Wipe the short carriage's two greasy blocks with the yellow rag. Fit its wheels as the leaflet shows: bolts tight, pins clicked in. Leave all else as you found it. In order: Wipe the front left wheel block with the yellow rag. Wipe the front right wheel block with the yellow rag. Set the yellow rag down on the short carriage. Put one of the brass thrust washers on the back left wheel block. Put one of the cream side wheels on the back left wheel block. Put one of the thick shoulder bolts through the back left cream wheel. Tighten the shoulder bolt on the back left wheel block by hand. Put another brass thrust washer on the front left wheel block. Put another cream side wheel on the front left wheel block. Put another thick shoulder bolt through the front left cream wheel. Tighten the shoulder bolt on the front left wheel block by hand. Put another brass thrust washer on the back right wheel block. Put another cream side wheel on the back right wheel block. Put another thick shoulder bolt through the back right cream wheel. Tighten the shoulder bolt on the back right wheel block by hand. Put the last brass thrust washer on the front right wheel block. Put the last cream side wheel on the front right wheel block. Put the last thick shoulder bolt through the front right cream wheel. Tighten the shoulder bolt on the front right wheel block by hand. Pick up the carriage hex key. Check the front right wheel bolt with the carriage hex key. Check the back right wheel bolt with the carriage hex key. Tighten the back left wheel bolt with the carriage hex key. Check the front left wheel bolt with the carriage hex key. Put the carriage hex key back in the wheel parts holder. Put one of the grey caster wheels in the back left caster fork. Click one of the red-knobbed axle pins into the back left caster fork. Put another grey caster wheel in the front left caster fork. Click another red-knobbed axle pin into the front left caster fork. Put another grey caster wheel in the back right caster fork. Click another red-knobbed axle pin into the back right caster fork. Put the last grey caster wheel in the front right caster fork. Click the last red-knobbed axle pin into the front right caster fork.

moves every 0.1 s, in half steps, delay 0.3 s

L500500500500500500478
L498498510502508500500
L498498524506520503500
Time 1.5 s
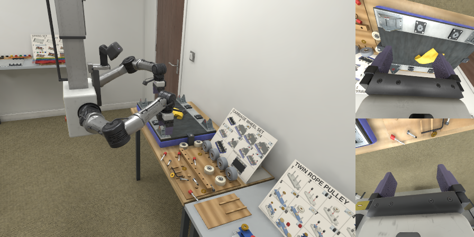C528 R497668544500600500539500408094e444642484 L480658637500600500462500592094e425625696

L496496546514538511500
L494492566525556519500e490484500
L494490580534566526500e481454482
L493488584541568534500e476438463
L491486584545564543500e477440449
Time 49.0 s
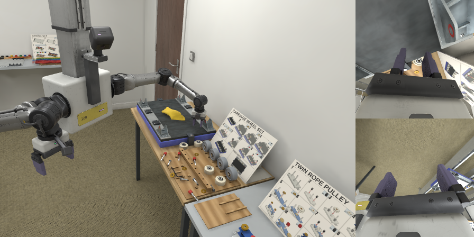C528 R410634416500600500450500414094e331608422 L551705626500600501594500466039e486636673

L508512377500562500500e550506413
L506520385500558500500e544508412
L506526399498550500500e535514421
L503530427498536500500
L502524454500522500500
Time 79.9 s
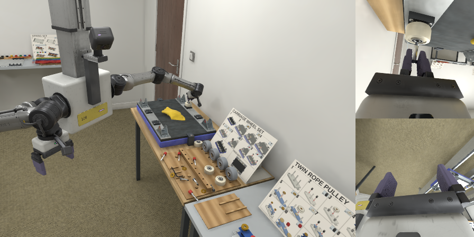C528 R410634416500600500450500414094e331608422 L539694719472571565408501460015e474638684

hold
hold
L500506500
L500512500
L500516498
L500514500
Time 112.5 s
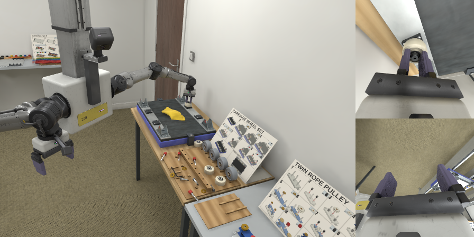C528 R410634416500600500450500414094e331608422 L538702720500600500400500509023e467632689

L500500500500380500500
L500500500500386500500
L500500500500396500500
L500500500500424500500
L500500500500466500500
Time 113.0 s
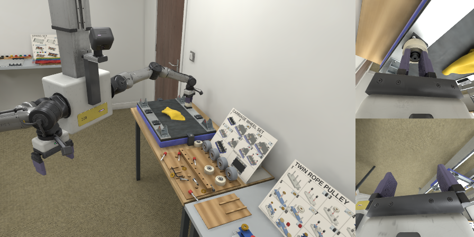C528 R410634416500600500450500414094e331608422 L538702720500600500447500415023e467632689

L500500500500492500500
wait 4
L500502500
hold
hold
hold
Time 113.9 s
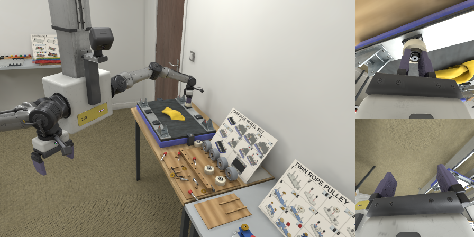C528 R410634416500600500450500414094e331608422 L538702720500600500489500401023e467631689

L500500500500500500477
hold
hold
hold
hold
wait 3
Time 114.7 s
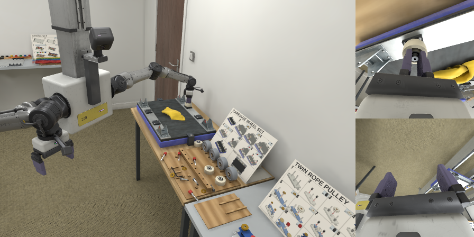C528 R410634416500600500450500414094e331608422 L538703720500600500489500401015e467632689

L500500500500520500500
L500500500500554500500
L500500500500586500500
L500500500500606500500
L500500500500616500500
L500500500500620500500
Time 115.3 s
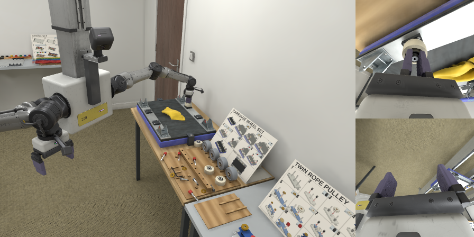C528 R410634416500600500450500414094e331608422 L538703720500600500471500404015e467632689

L500500500500620500500
L500498500500620500500
L500498500500620500500
L500498500500620500500
L500498500500620500500
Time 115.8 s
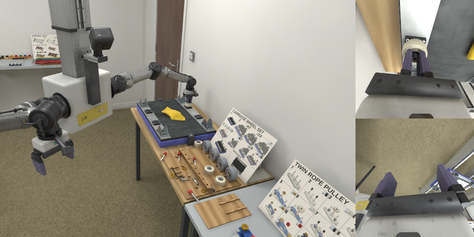C528 R410634416500600500450500414094e331608422 L538703720500600500402500479015e467632689

L500498500500620500500
L500498500500620500500
L500498500500618500500
L500498500500618500500
L500498500500620500500
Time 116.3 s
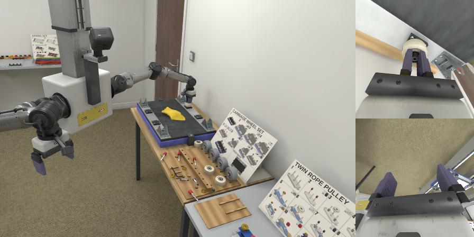C528 R410634416500600500450500414094e331608422 L538703720500600501430500572015e467631689

L500498500500620500500
L500498500500620502500
L500498500500620502500
L500498500500620500500
L500498500500620500500
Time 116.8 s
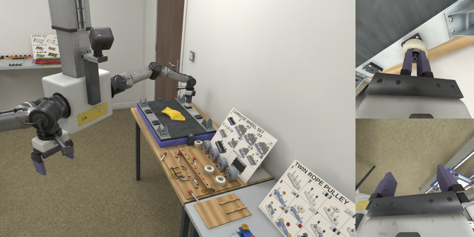C528 R410634416500600500450500414094e331608422 L538703720501600500544500590015e467631689

L500498500500620500500
L500498500500614500500
L500498500500604500500
L500498500500576500500
L500500500500536500500
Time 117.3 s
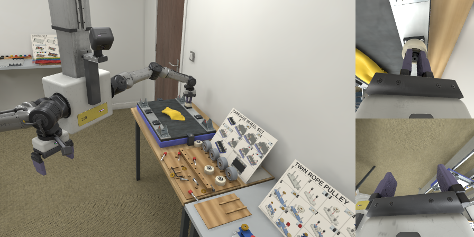C528 R410634416500600500450500414094e331608422 L538703720500600500599500512015e467632689

hold
hold
L500500500500500500512
hold
hold
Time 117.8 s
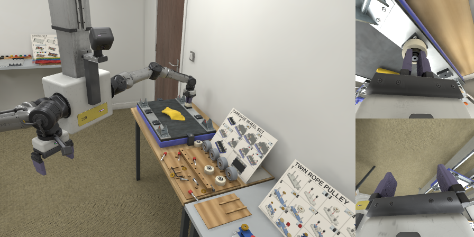C528 R410634416500600500450500414094e331608422 L538703720500600500586500448015e467632689

hold
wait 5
L500498500
L500496500
L500488500
L500482500
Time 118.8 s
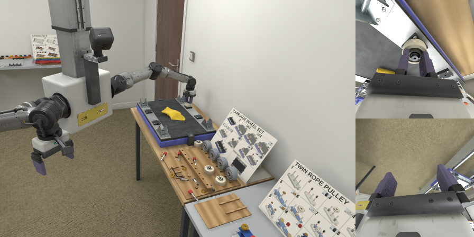C528 R410634416500600500450500414094e331608422 L538703720500600500586500448027e467632689

L500480502
L500482502
hold
hold
hold
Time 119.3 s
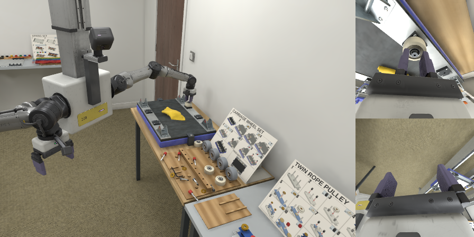C528 R410634416500600500450500414094e331608422 L538699720500600500586500448027e466630690

L498494487
L497488473
L491482446
L486480418
L482480395
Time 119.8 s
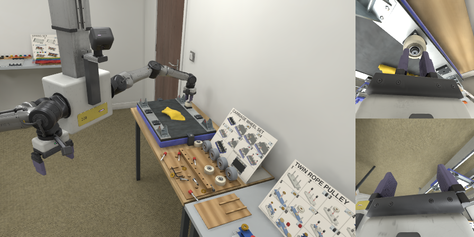C528 R410634416500600500450500414094e331608422 L538698719500600500586500448027e465629690

L480482383
L481482379
L481482377
L481482377
L481482377
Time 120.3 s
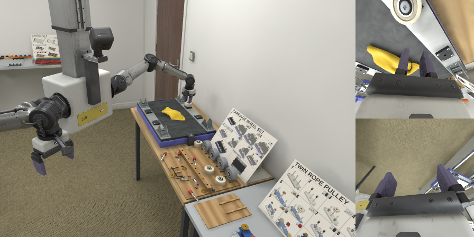C528 R410634416500600500450500414094e331608422 L535693700500600501586500448027e459617692

L481482377
L480482376
L481484379
L481484381
L482484385
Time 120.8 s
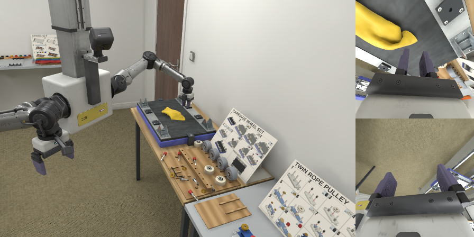C528 R410634416500600500450500414094e331608422 L529688664500600501586500448027e458614692

L485484394
L488488421
L491492448
L496496475
hold
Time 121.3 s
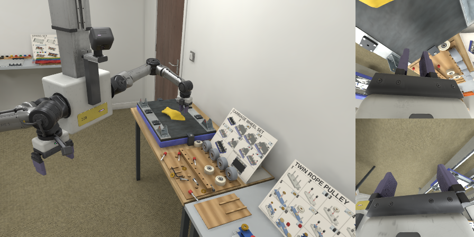C528 R410634416500600500450500414094e331608422 L524683633500600501586500448027e466626689

hold
hold
B501500501
B507495510
B518486527
B530477544
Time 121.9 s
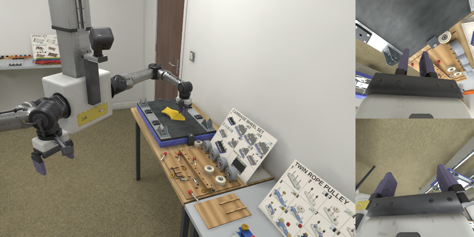C528 R410634416500600500450500414094e331608422 L523682626500600500586500448027e470632687

B538469556
L503500494 B541464563
B539463562
B533466554
B523474540
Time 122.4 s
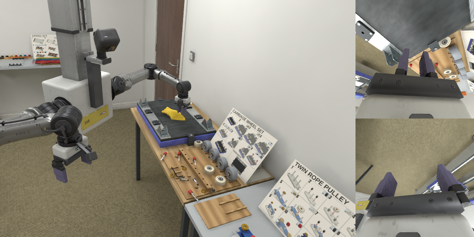C528 R428634410500600500458500409094e353608404 L521682629500600500590500456027e460632684

B512485523
hold
hold
hold
hold
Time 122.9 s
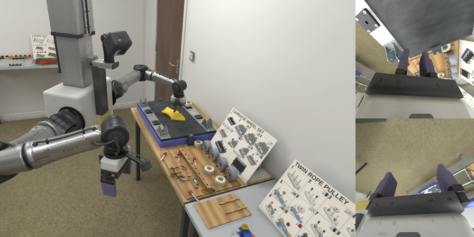C528 R466633397500600500477500403094e388608381 L514682631500600500597500475027e444632675

hold
hold
hold
hold
R500508500e500510500 L500510500e500510500
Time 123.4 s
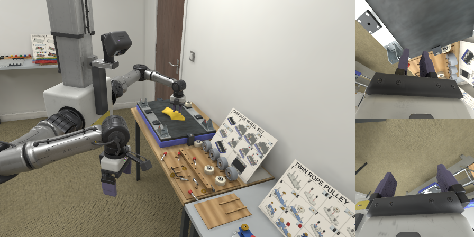C528 R465634398500600500477500403094e388608381 L514682632500600500597500475027e444632675

R500524500e500524500 L500524500e500524500
R500540500e500538500 L500540500e500538500
R500550500e498546500 L500550500e500544500
R500556500e498550498 L500554500e500546500
R500546500e500544500 L500544500e500542500
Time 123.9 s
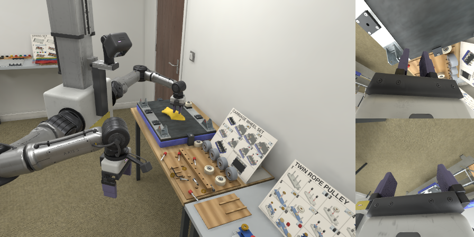C528 R465636398500600500477500403094e388610381 L514685632500600500597500475027e444634675

R500540500e500542500 L500540500e500542500
R500540500e500542500 L500542500e500542500
R500538500e500540500 L500538500e500540500
R500524500e502532502 L500526500e500536500
hold
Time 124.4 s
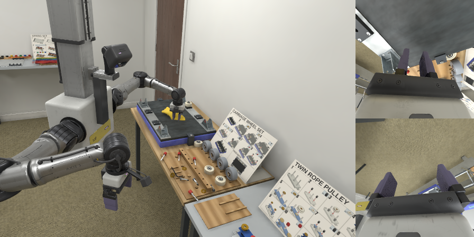C528 R465649398500600500477500403094e388623381 L513698632500600500597500475027e445646675

R500500500 L500500500
hold
hold
hold
hold
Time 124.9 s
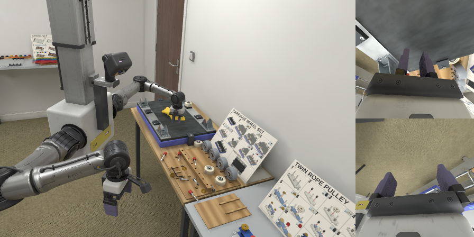C528 R465654398500600500477500403094e388629381 L514703632500600500597500475027e444653675

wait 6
Le500504502
hold
hold
hold
hold
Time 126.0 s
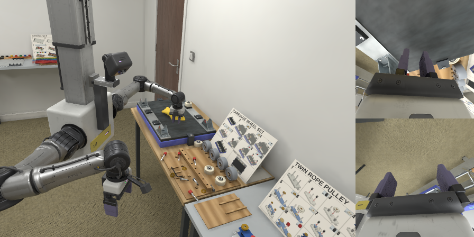C528 R465655398500600500477500403094e388629381 L514703632500600500597500475027e444653675

hold
Le502500500
Le502500500
Le502500502
Le500500502
Le500500500
Le500500502
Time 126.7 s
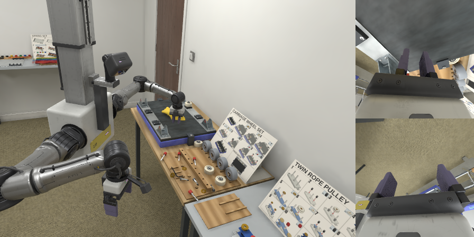C528 R465655398500600500477500403094e388629381 L513703632500600500597500475027e444653675

hold
hold
L495494485502496500508
L488486465506494501500
L483480436509488504500
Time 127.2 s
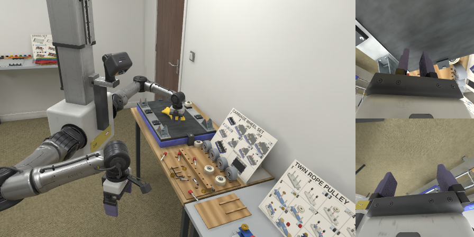C528 R465655398500600500477500403094e388629381 L513703632500600500597500475027e444653675

L477478413511484504500
L478482395513480504500e581588456
L482490387515478505500e601572437
L489504382517476505500e611546422
L497516382520476504500e610516420
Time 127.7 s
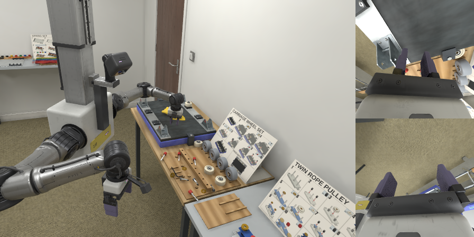C528 R465655398500600500477500403094e388629381 L509699616497600507599504485035e452663672

L507524383520476504500e607492414
L513526384518476503500e602480405
L522526386518478501500e596472395
L530526388518478499500e587462390
L538526391518478499500e578446380
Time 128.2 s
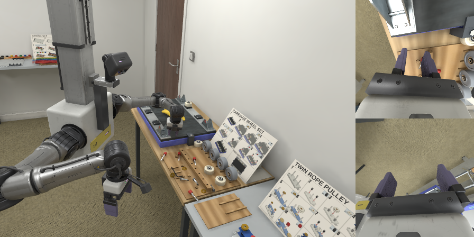C528 R465655398500600500477500403094e388629381 L508701588491597522600507506035e480673652

L545526394518478499500e567440378
L550524403516480499500e552440377
R500500500 L550520413514482499500e540448381
Re500500500 L540516436511488498500e523460405
L528512458506492499500e512472435
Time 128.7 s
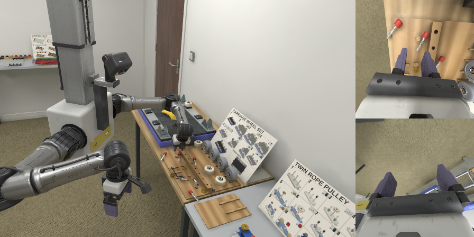C528 R465655398500600500477500403094e388629381 L518709556484591538595504530035e503661620

L513506482502496498500e506486467
Re500500500 L505502495
L500502500e500502500
Le500498498
hold
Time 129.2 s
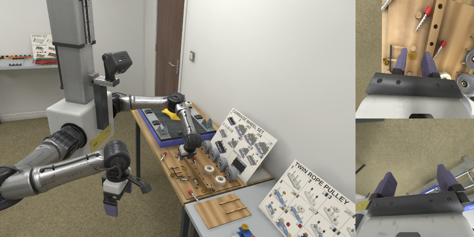C528 R465655398500600500477500403094e388628381 L526712543482588544592500539035e509651598

hold
hold
hold
L500514500
L500528500
L498546498
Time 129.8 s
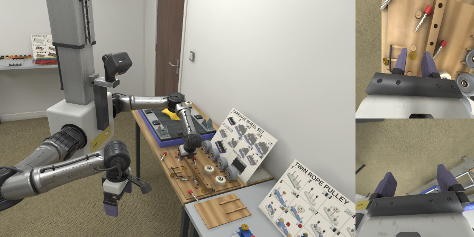C528 R465655398500600500477500403094e388629381 L526712543482588543592500538035e509651598

L498558498
L498556500
L500544500
L502528500
L500516500
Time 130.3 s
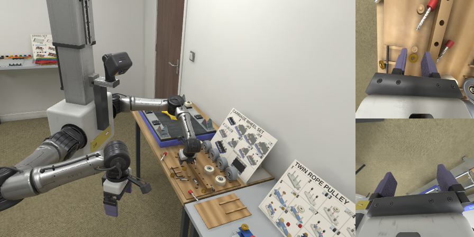C528 R465655398500600500477500403094e388629381 L526719543482588543592500538035e509656597

L500506500
L500502500
hold
hold
L500500500500500500465
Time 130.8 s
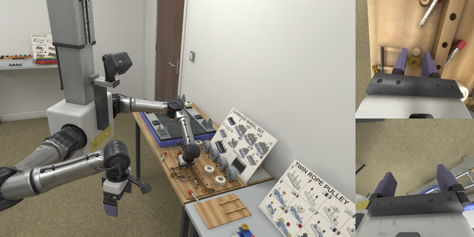C528 R465655398500600500477500403094e388629381 L526728543482588543592500538035e509661596

hold
hold
hold
hold
hold
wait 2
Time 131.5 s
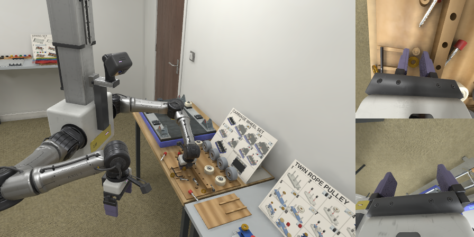C528 R465655398500600500477500403094e388629381 L526728543482588543592500538027e509661596

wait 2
L500496500
L500492500
L500478502
L499460504498498500500
L493448519492490497500e497464538
L482444542487478494500
L471446570479466490500
